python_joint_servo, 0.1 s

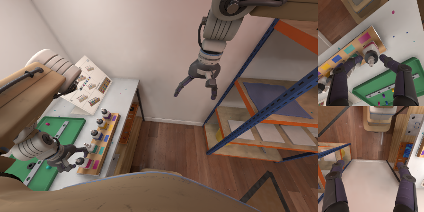R joints 120 4 -103 82 -84 31 76, 398 -99 1239, 0 0 -100, 0 100 0, 126, tips 0 -74 146, 0 74 147. L joints 89 4 131 136 60 -30 107, 156 410 972, 0 0 -100, -86 52 0, 41, tips 0 29 146, 0 -28 146. Torso joints 685. Base. Camera 91 10 1547, 61 7 -79, 11 -99 0
right.servo_j([2.101, 0.074, -1.802, 1.438, -1.463, 0.545, 1.331])
right.gripper.move(0.126)
right.move_thumb(0.000, -0.074, 0.146)
right.move_index(0.000, 0.074, 0.147)
left.servo_j([1.545, 0.067, 2.294, 2.371, 1.041, -0.524, 1.866])
left.gripper.move(0.041)
left.move_thumb(0.000, 0.029, 0.146)
left.move_index(0.000, -0.028, 0.146)
torso.move(0.685)
base.move(0.000, 0.000, 0.000)

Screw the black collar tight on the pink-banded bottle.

right.servo_j([2.100, 0.075, -1.802, 1.438, -1.462, 0.544, 1.331])
left.servo_j([1.524, 0.047, 2.274, 2.364, 1.068, -0.520, 2.369])
left.gripper.move(0.039)
left.move_thumb(0.000, 0.027, 0.146)
left.move_index(0.000, -0.026, 0.147)
